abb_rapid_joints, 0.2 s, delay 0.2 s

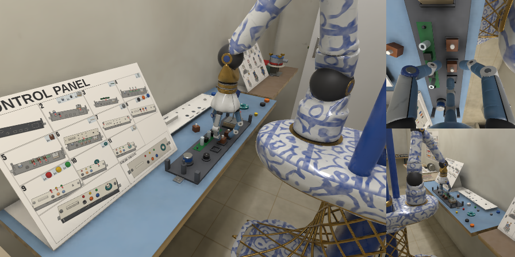R joints -69 16 -46 138 23 32 -144, 328 137 47, 0 0 -100, -86 51 0, 41, tips 0 -29 147, 24 14 147, -25 14 147. Torso joints 527. Base. Camera 72 783 433, 44 -76 -48, -86 -51 3
MoveAbsJ [-69.2,16.4,-45.9,137.8,22.6,32.5,-144.2], vmax, fine, tool0;
g_MoveTo 40.7;
Set_thumb [0.0,-28.7,146.9];
Set_index [24.2,14.1,146.9];
Set_middle [-24.7,13.7,146.6];
Set_torso [527.0];
Set_base [0.0,0.0,0.0];

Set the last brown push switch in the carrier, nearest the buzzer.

MoveAbsJ [-60.3,25.2,-50.3,122.6,27.9,44.2,-137.3], vmax, fine, tool0;
g_MoveTo 41.7;
Set_thumb [0.0,-29.3,147.0];
Set_index [24.7,14.6,147.0];
Set_middle [-25.5,14.0,146.7];
